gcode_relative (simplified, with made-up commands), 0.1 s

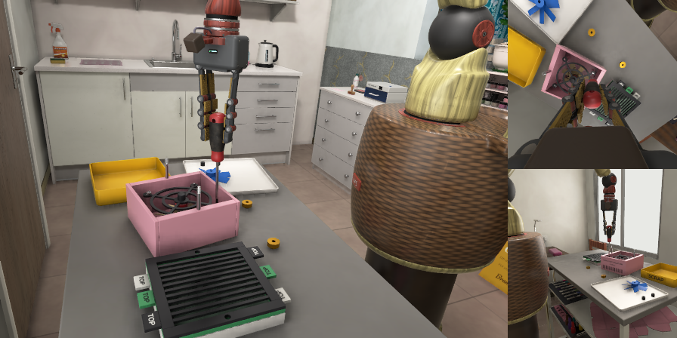R 553 162 234, 0 1 -100, -89 46 1, 29. Camera 510 848 434, -4 -93 -37, -100 2 7

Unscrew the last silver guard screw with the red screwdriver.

G91 G1 X0.2 Y1.0 Z0.0 A0.1 B0.0 C12.5 S20.6
